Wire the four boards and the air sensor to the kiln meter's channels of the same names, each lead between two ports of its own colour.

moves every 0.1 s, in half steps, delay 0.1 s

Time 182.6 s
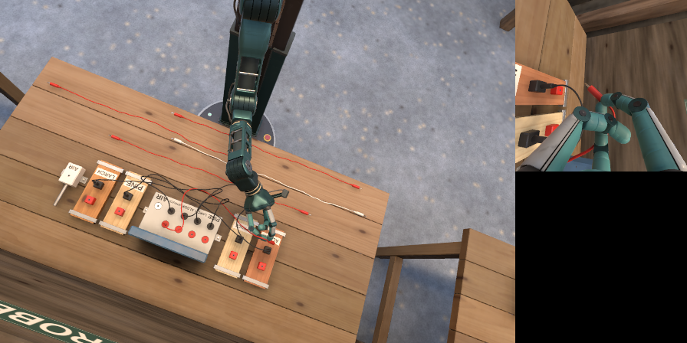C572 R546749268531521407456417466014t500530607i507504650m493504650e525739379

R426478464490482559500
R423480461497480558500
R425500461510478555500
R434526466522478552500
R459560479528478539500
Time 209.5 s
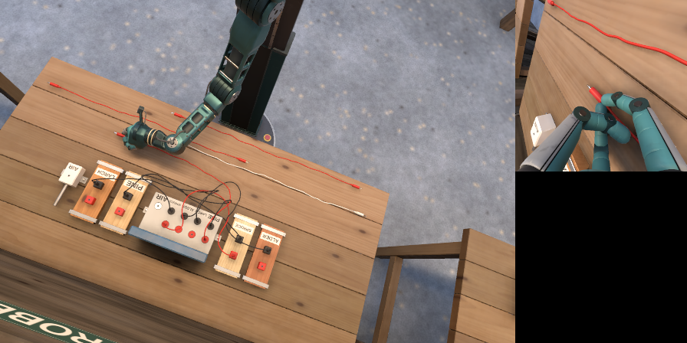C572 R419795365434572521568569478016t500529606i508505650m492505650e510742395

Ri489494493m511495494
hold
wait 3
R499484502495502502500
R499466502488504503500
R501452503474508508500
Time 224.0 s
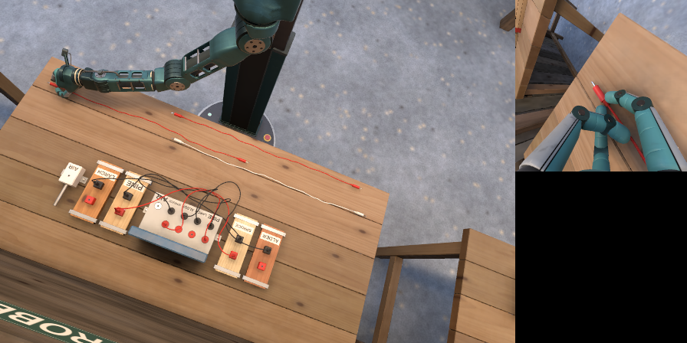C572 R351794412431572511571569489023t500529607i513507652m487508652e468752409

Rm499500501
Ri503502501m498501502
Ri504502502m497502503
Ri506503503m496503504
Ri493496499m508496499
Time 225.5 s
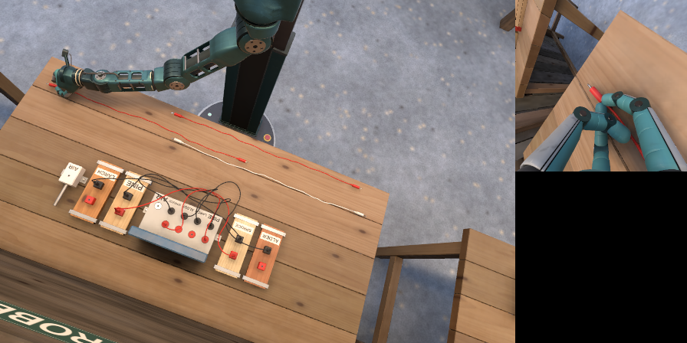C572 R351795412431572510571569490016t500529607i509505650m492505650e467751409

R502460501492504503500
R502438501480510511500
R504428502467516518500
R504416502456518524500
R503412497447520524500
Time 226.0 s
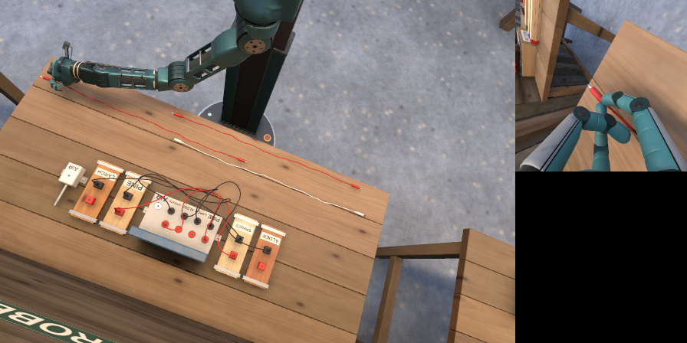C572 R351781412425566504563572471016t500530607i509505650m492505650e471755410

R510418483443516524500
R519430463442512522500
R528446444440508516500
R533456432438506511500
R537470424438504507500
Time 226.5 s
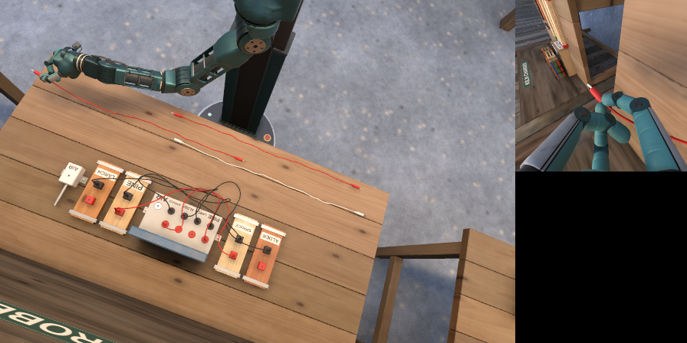C572 R356762403414547482545554429016t500529607i509505650m492505650e476759409

R536478422437502504500
R536482422437502502500
R536484422437502498500
R536486422437502493500
R537488420436502491500
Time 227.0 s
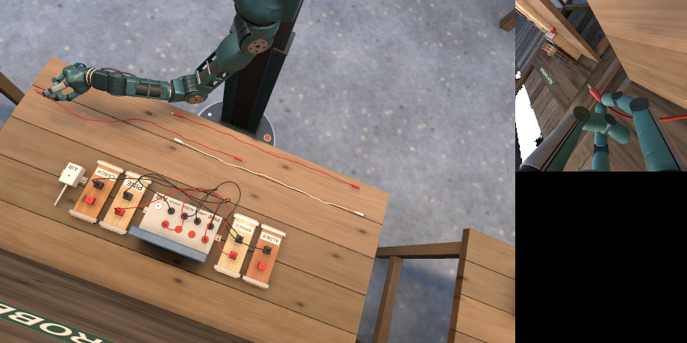C572 R365756381412529462541506409016t500530607i509505650m492505650e483763403

R538488418437502489500
R538486418438502487500
R538486416439502483500
R539486415441504480500
R540484413443504476500
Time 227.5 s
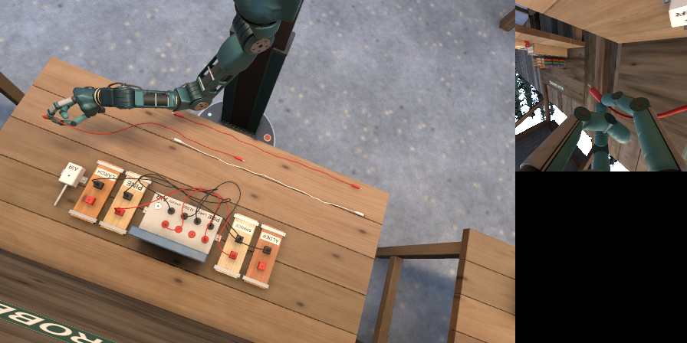C572 R376752357413514452534446423016t500529607i509505650m492505650e486763395

R542482409442504473500
R543482405443506470500
R545482402448508465500
R548480396451508462500
R551480389456508458500
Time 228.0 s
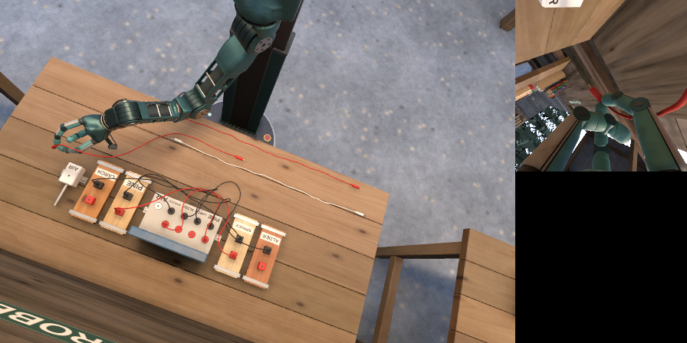C572 R388747331414514452508409459016t500530607i509505650m492505650e485759384

R552484383463510450500
R551490385474510446500
R545512397491512443500
R534536421504514443500
R519558454514514449500
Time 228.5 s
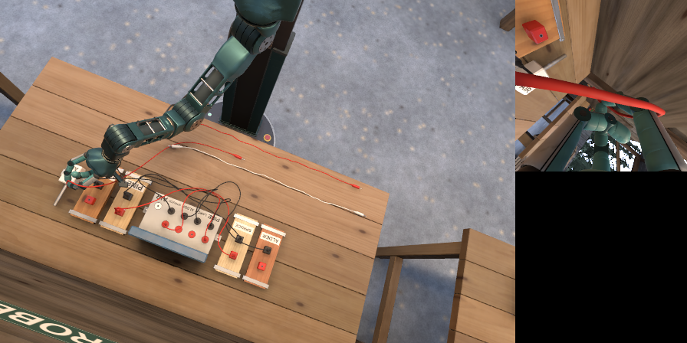C572 R401750304422546458460411478016t500529607i509505650m492505650e479740365

R506576483518510460500
R501586498513506477500
R499584502
R501568503
R502544501
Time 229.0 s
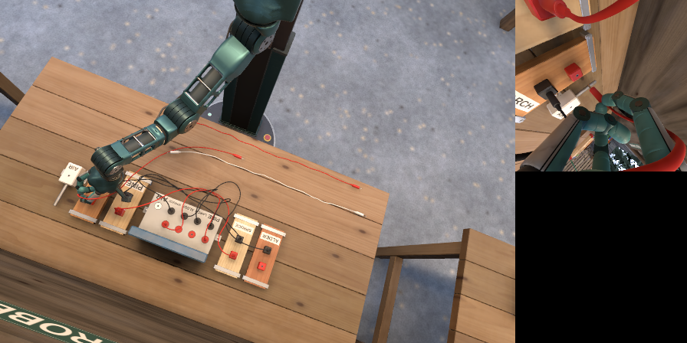C572 R402770302430563467443422473016t500530607i509505650m492505650e477736362

R500522500
hold
hold
hold
hold
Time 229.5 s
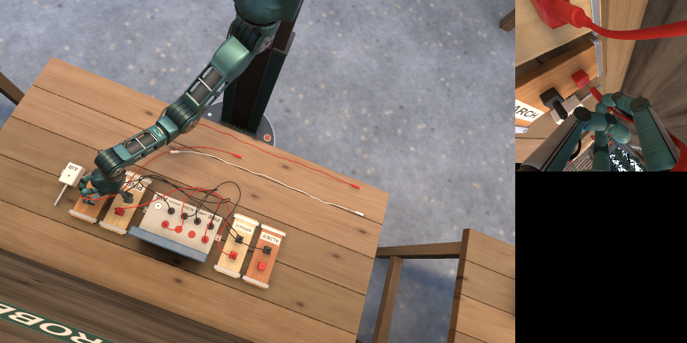C572 R402773302430563466443422473016t500529607i509505650m492505650e477737362

hold
R497504501504500500500
R496508500507500499500
R496508498
R498506499503500499500
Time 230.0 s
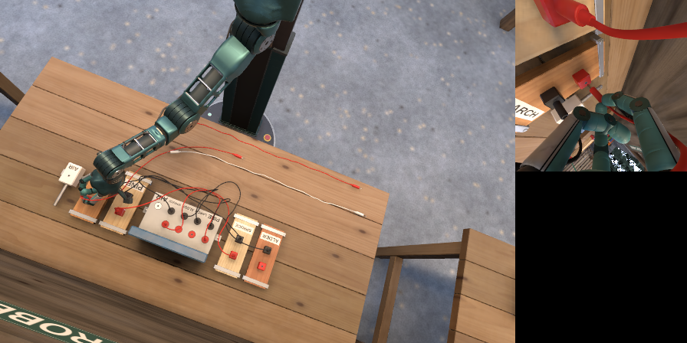C572 R401774302430564468443423471016t500530607i509505650m492505650e477735362

R500506500
R502508501
R502512501
R500512500
hold
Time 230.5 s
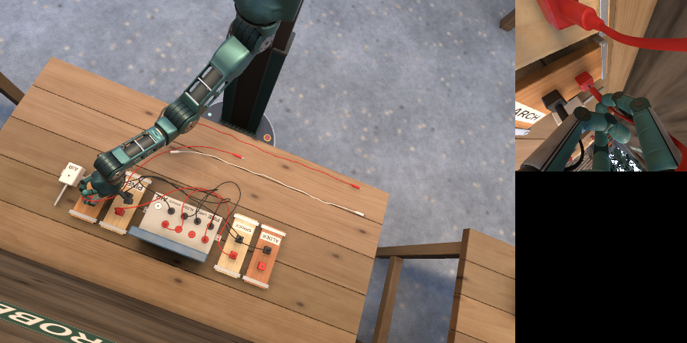C572 R401776302430565469443424470016t500529607i509505650m492505650e477735361

hold
hold
hold
R499510502
R499516502
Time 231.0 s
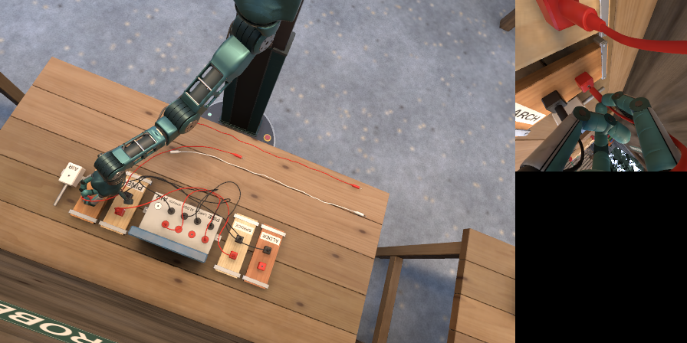C572 R401776301430564468443423471016t500530607i509505650m492505650e477735361

R500520500
R500518500
R502522501
R501526503
R501528503
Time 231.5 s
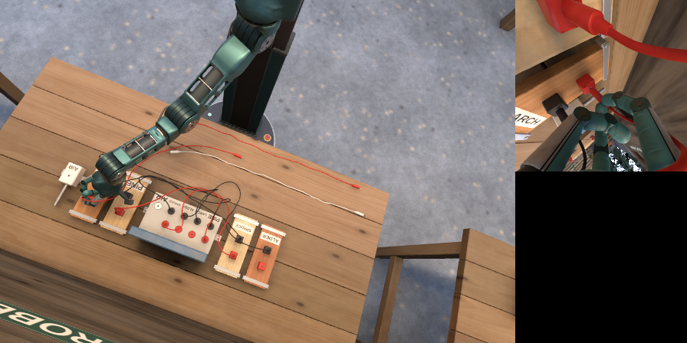C572 R401778301430563468444423471016t500529607i509505649m492505650e477735362

R501532503
R498530499
R502532501
R502534501
hold
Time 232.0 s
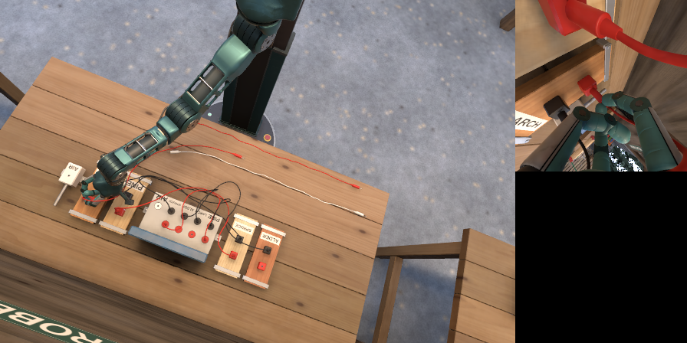C572 R401779301429563468444422472016t500530607i509505649m492505650e477735362

R495506496500500500500
hold
hold
hold
hold
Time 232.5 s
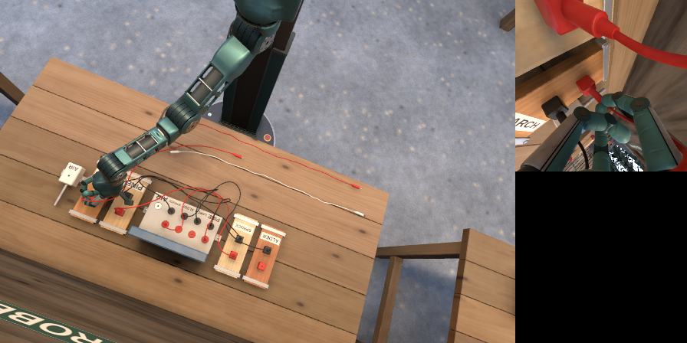C572 R401779301429562468445422472016t500529607i509505649m492505650e477736362

hold
Rt500500498i496498497m504498497
Rt500500499i509505499m491505499
hold
Rt500500501i509505499m491505499
Ri505503501m493504501
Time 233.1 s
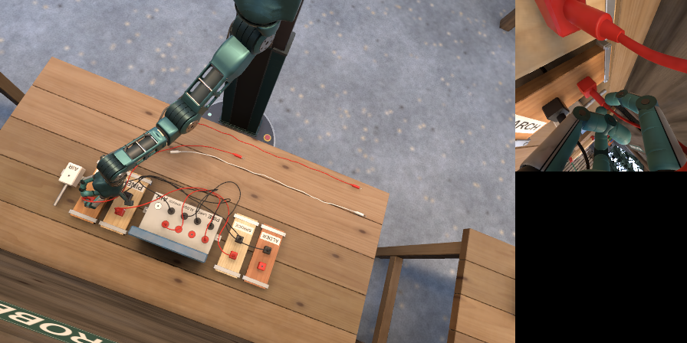C572 R400780301429563468444422472028t500530606i516509648m484509648e477736362

Ri500500503m500500503
Ri496498503m504498503
Rt500500498i495497502m505497502
Ri497498502m503498501
hold
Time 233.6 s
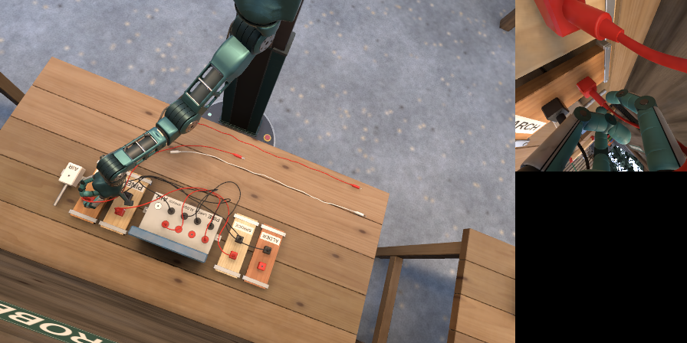C572 R400780301429563468444422472025t500530605i514508651m486508651e477736362

Rm501500501
Rt500500501
R502498501
R511484505t500500502
R525466512
R544444520
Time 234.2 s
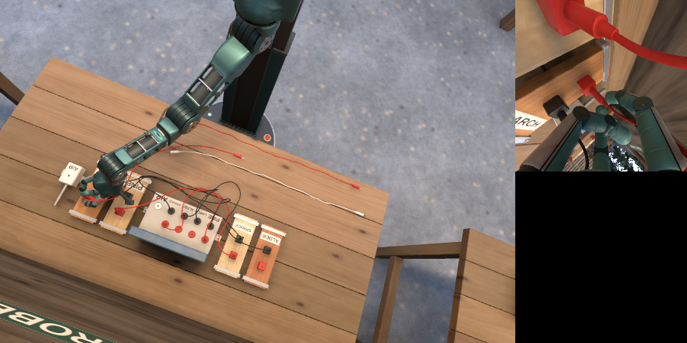C572 R403777302429563468444422472025t500530606i514508652m486508652e479739363

R555428523497500501500
R561426526481504502500
R563434527461510504500
R578450531449510501500
R599462534443508494500
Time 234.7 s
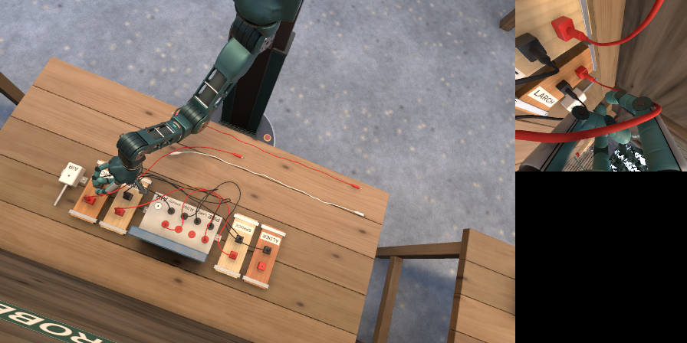C572 R419759309426553457445417494025t500530607i514508652m486508652e488753371

R613480536445508481500
R620494535450506470500
R623504534458502461500
R624508533464498455500
R622508532471496449500
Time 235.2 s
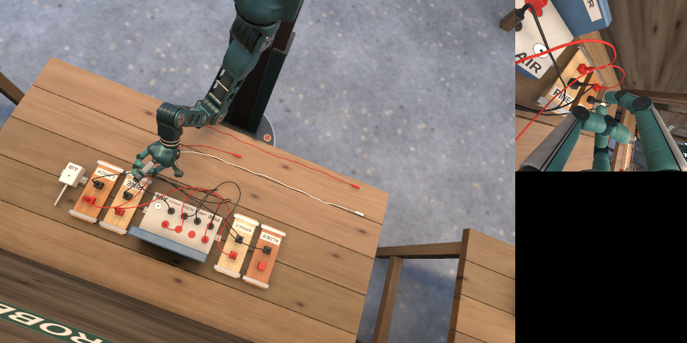C572 R451757318438549439425440528025t500530607i514508652m486508652e503769388

R622508532477494445500
R622508532483492442500
R622510532490490440500
R619514533498488437500
R611518531506486439500
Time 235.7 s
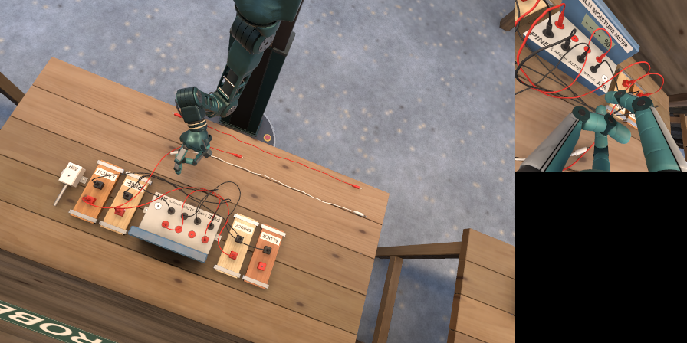C572 R484760326472564429404488527025t500530607i514508652m486508652e512774399

R591524526510486445500
R566526519513488453500
R542524513513492466500
R524518509510494478500
R512512503506496487500
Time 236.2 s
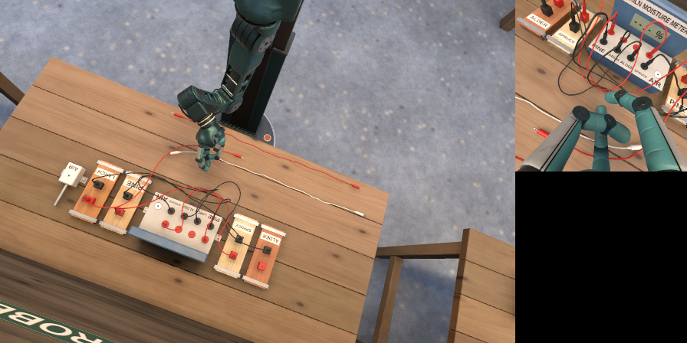C572 R501765331502575434404520520024t500530607i514508652m486508652e515775402

hold
R500500500
hold
hold
B493500500
B478500500
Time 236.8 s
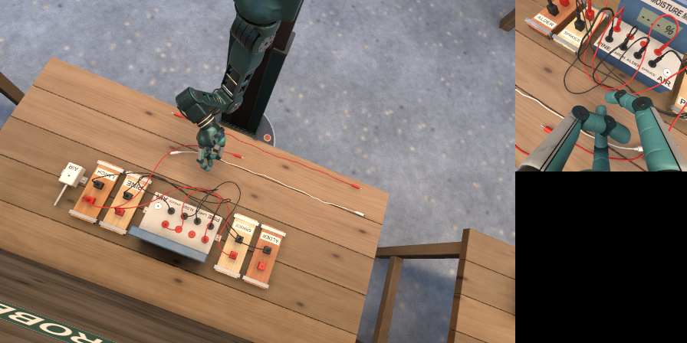C572 R502766331506576435405523519025t500530607i514508652m486508652e515775403

B462500500
B454500500
B456500500
B466500500
B482500500
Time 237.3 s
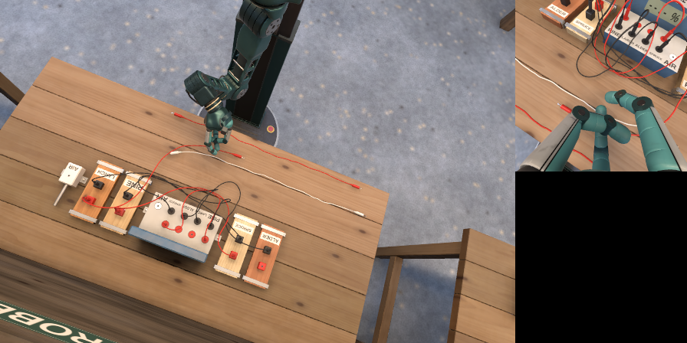C572 R509766352506576435405523519025t500530607i514508652m486508652e522775423

hold
hold
hold
hold
hold
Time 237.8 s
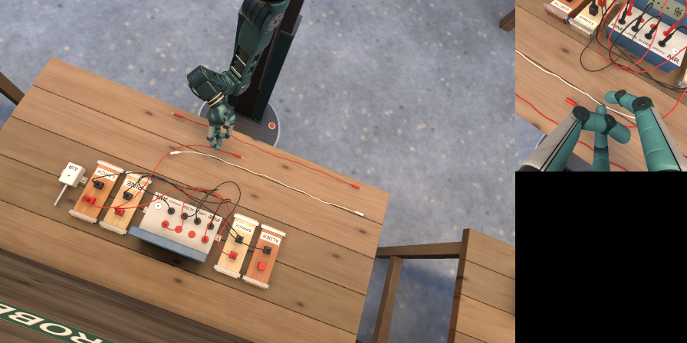C572 R509766352506576435405523519025t500530607i514508652m486508652e523775424

hold
hold
hold
hold
hold
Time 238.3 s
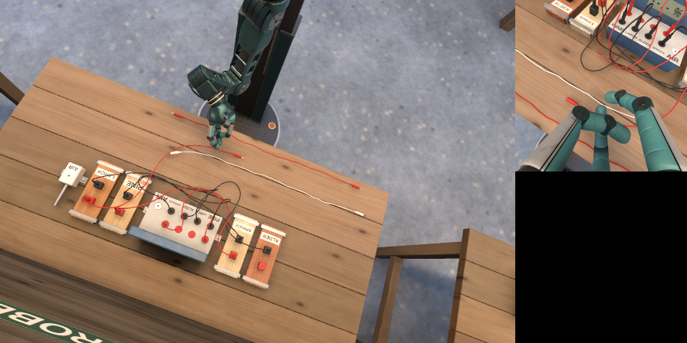C572 R509766352506576435405523519024t500530607i514508652m486508652e523775424

R505508504503500493500
R508520506508498482500
R510532507515498472500
R512538508520498465500
R511544509525498459500
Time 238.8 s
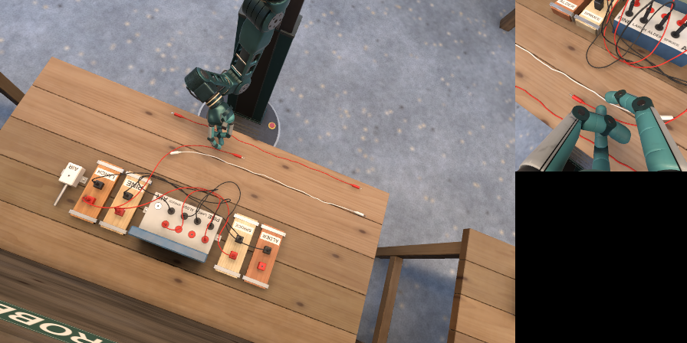C572 R512771354518579441409536520025t500530607i514508652m486508652e523775425

R511548509527498455500
R510548507526500453500
R510546507526500453500
R508540506523502460500
R509532504517504468500
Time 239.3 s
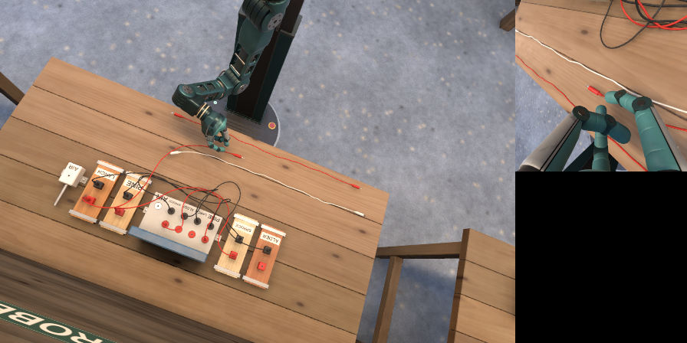C572 R515782356549577459428562530025t500530607i514508652m486508652e521774424

R509528504510504483500
R509526504
R505518503500500500500
hold
hold
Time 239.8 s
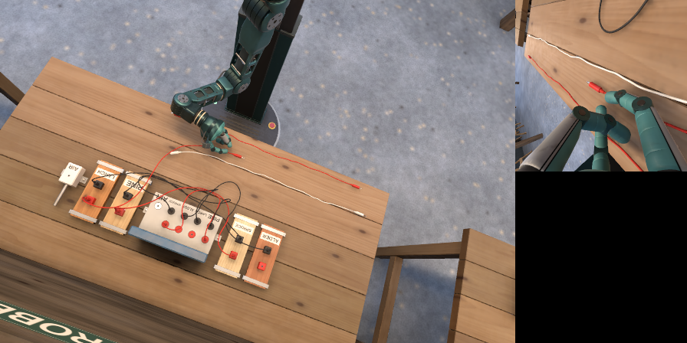C572 R518790358560572464439570537025t500530607i514508652m486508652e523775425

R500500500
R503500499
R516506490
R528512482
R528516482502500501500
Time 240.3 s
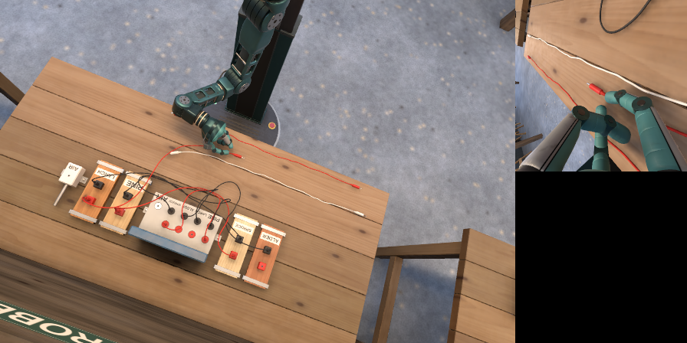C572 R521791356560572464438570537024t500530607i514508652m486508652e524775426

R521516488
R512518492
R506518496
R501512498
Ri501501501
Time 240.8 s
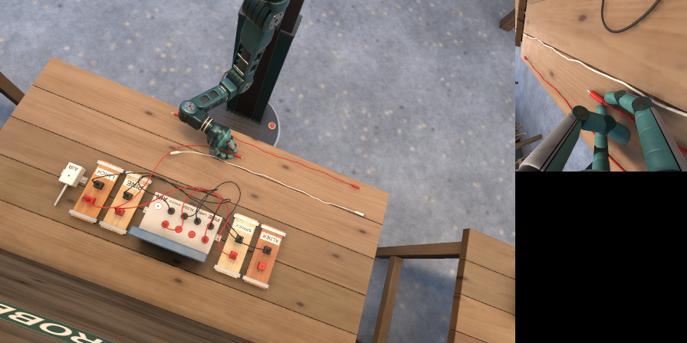C572 R524794354559572464438569537023t500530607i513507652m487507652e525775426

Ri503502502m497502502
Ri504502503m495503503
Ri492495499m508496499
Rt500500499i482490488m518490488
hold
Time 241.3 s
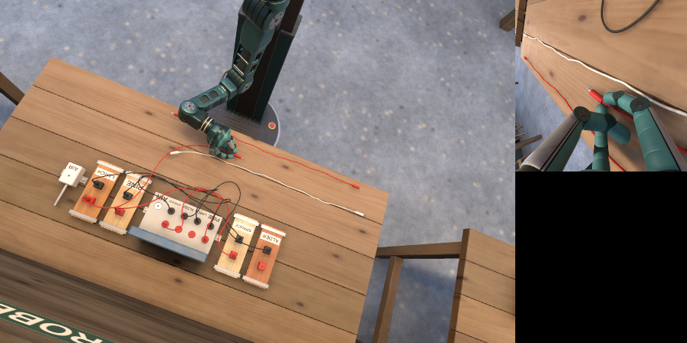C572 R524794354559572464438569537018t500530607i509505652m490506652e525775426

Ri488494491m512494491
Rt500500501i489495493m511494493
Ri490495494m511495494
Ri490495494m510495494
hold
hold
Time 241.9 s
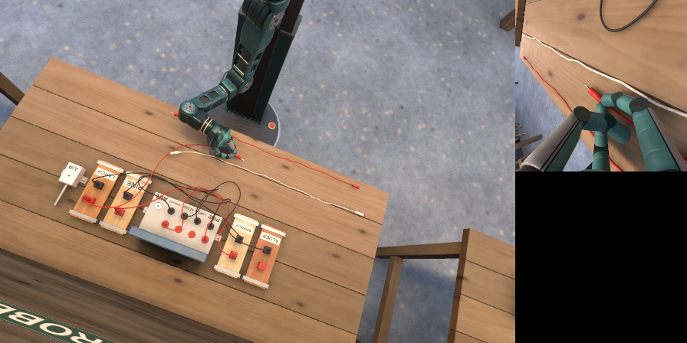C572 R524795354559572465438569537016t500530607i508505649m492505650e525775426

hold
R499484497498500504500
R498468495493498510500
R499458493486492522500
R500454491479488537500
R501450489474486547500
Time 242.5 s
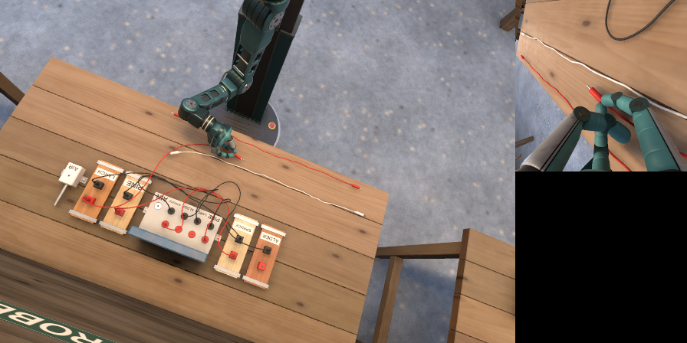C572 R523790353554575462432566532016t500530607i508505649m492505650e525775425

R499446488470486552500
R498442486469486554500
R497440483467488553500
R495438478465490552500
R491436467465494552500
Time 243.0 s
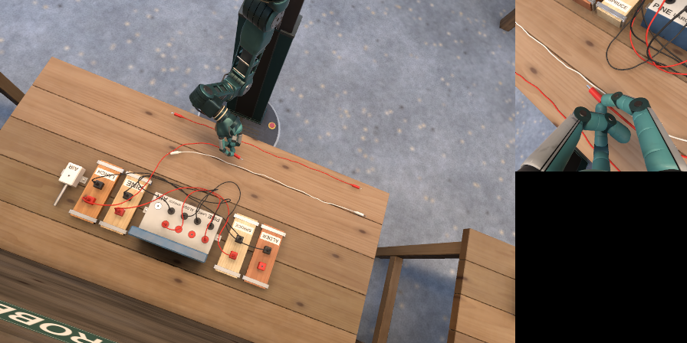C572 R522775349522581445405531509016t500530607i508505649m492505650e525775423

R484436449467496553500
R475438429469494554500
R463446408472494556500
R457456392480496557500
R454462384489496559500
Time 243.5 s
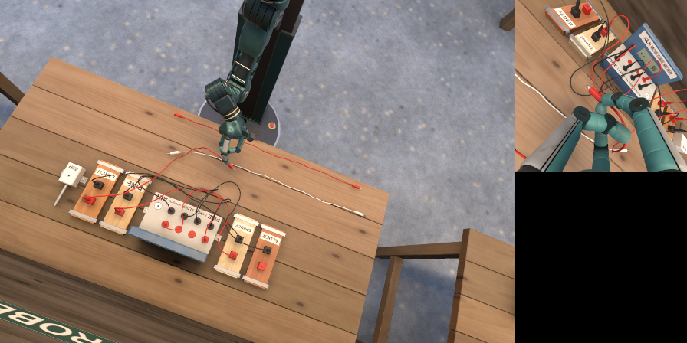C572 R515759332488564424401483501016t500530607i508505649m492505650e523772411

R453464382495496559500
R451464381502498558500
R451466381510498555500
R452466379520496553500
R453470382528494550500
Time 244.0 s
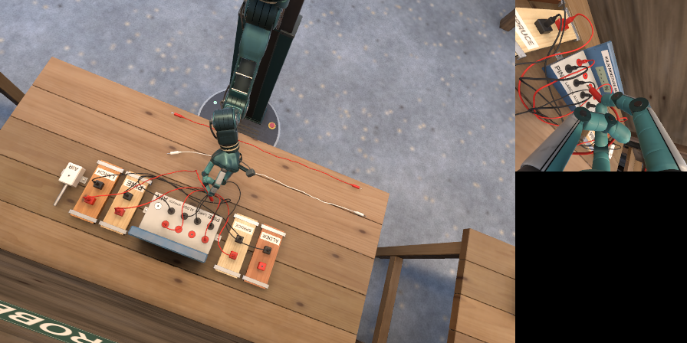C572 R500747298459548422427432496016t500530607i508505649m492505650e522755381

R459484398535492543500
R465500413540492532500
R474532437541492525500
R484578464538490526500
R493608486528490521500
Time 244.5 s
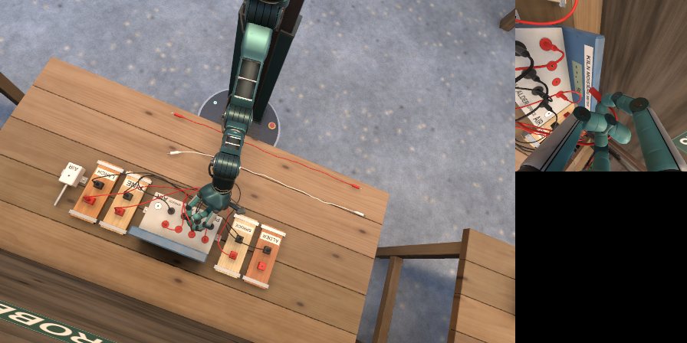C572 R491748275448556436454418466016t500530607i508505649m492505650e523734362

R496608498515496511500
R498588504
R499560502
R499536502
hold
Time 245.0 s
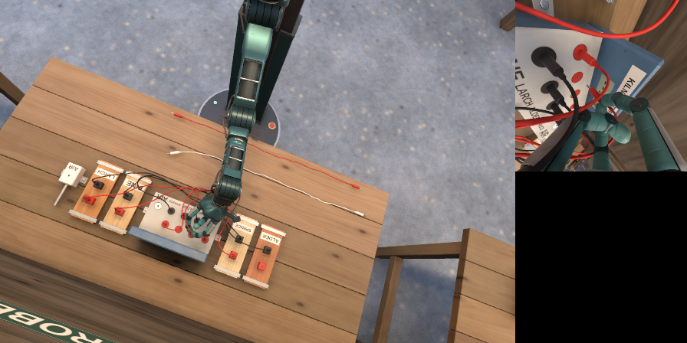C572 R490770274445558440461419457016t500530607i508505649m492505650e525738365

hold
R500502500
hold
hold
hold
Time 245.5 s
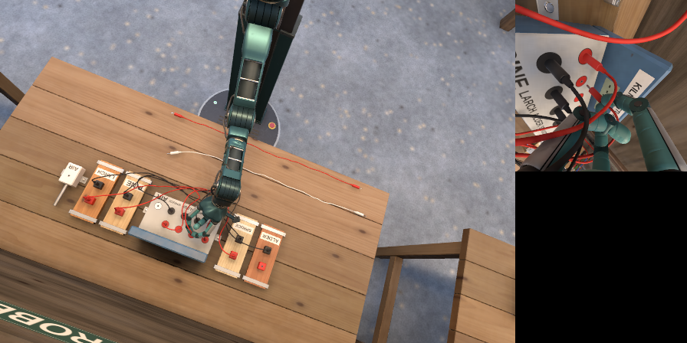C572 R490772274445558440461419457016t500530607i508505649m492505650e525738365

R498504499505500494500
R497510501509500489500
R497508501
R500508500502500496500
R500508500
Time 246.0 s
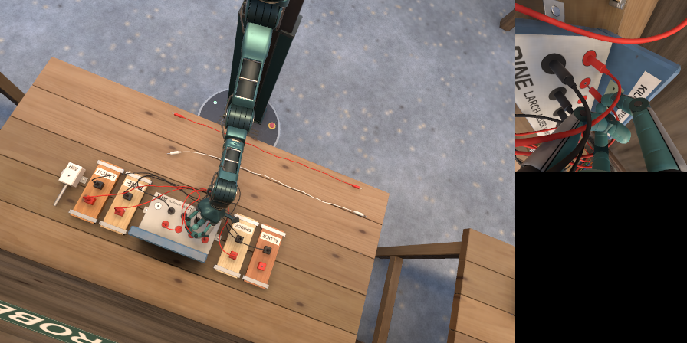C572 R490774275448564443457423453016t500530607i508505649m492505650e523736363

R500508500
R500510500
R500512500
hold
hold
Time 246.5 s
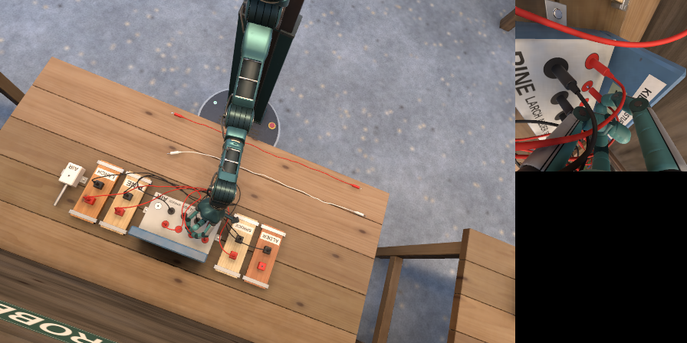C572 R490775275449563442457423454016t500530607i508505650m492505650e523736364

hold
hold
R500508500
R500512500
R500516500
